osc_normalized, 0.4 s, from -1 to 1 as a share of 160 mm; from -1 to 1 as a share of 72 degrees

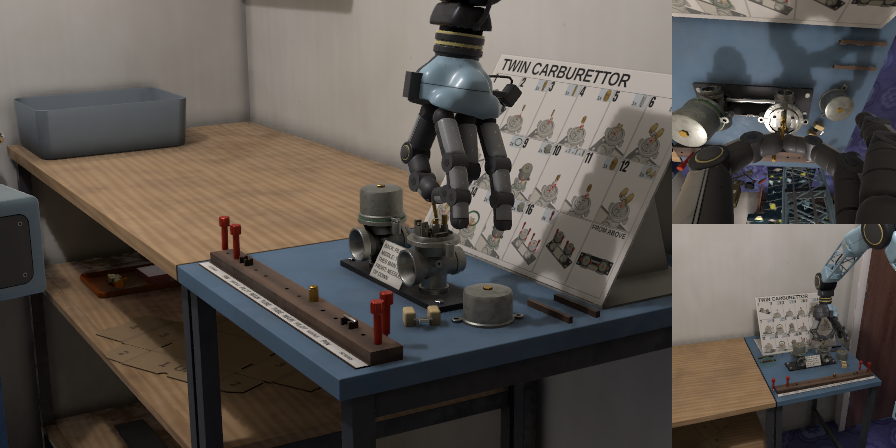R 748 37 926, -17 4 -98, -19 -98 -1, 0, tips 0 -13 158, 30 100 173, 0 8 160, -30 100 174. Base. Camera -172 -953 1232, 59 77 -24, 79 -62 -3

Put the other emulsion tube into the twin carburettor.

[-0.002, -0.009, -0.009, 0.000, 0.000, 0.000, 1.00, 0.000, 0.000, 0.000, 0.000, 0.000, 0.000, 0.000, 0.000, 0.000, 0.000, 0.000, 0.000, 0.000, 0.000, 0.000]
